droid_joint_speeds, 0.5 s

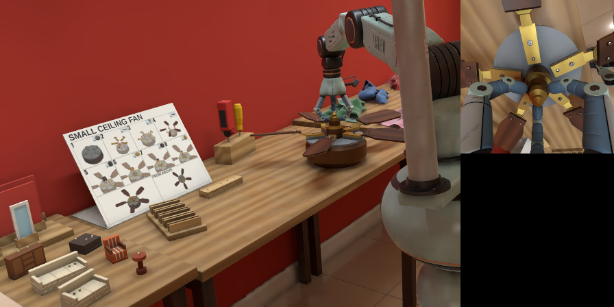R joints 39 69 37 3 71 -163, 539 -445 147, 0 0 -100, -54 84 0, 37, tips 0 -26 132, 23 13 133, -23 13 132. Torso joints 314. Base. Camera -485 1116 617, 67 -68 -29, -73 -67 -11

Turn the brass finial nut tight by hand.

[0.00, 0.01, -0.03, 0.01, 0.02, -0.02, 0.87, 0.000, 0.025, 0.000, -0.021, -0.013, 0.001, 0.021, -0.012, 0.001, 0.000, 0.000, 0.000, 0.000]
